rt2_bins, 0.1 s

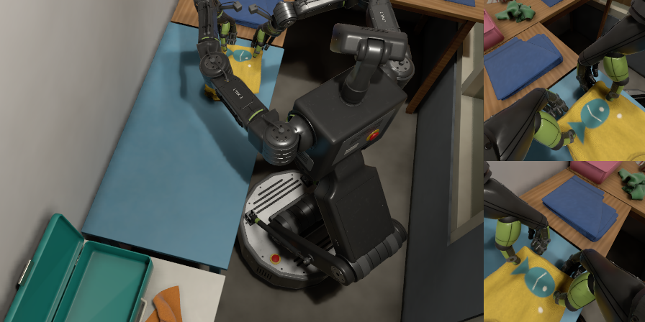R 485 -50 870, -13 49 -86, 75 -52 -41, 38, tips 15 20 124, 21 73 125, 4 73 125, -12 74 122, -28 76 109. L 558 16 871, -46 20 -87, -39 83 40, 38, tips 15 -20 124, 21 -73 125, 4 -73 125, -12 -73 122, -28 -75 109. Base. Camera -374 745 2234, 34 -32 -89, -58 -81 7

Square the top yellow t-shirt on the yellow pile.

0 129 128 129 128 128 128 155 128 128 128 128 128 128 128 128 128 128 128 128 128 128 128 127 128 129 128 128 128 155 128 128 128 128 128 128 128 128 128 128 128 128 128 128 128 128 128 128
